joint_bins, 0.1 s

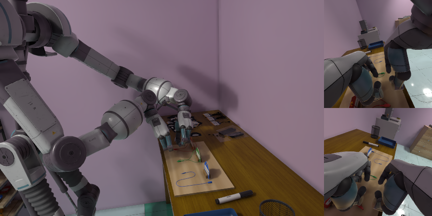R joints 31 4 -55 95 -13 -115 131, 555 68 53, 26 16 -95, 20 -97 -10, 11, tips 24 36 133, 26 80 135, 9 54 93. L joints 48 39 -61 83 101 -54 -48, 602 82 53, -24 -26 -94, -34 92 -16, 5, tips 24 -40 134, 27 -76 135, 9 -54 93. Torso joints 564. Base. Camera 613 -893 535, -8 96 -28, 99 6 -8

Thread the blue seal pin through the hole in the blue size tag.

128 128 128 128 128 128 128 23 128 128 128 128 128 128 128 128 128 128 128 128 128 128 128 128 10 128 128 128 128 128 128 128 128 128 128 129 118 128
